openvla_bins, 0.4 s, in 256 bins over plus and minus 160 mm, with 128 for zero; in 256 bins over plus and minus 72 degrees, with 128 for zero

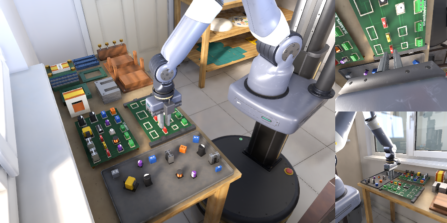R -11 41 851, 1 75 66, 85 -35 38, 15. Base. Camera 655, -2 -75 -66

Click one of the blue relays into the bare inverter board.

117 143 99 128 91 95 54 128 128 128
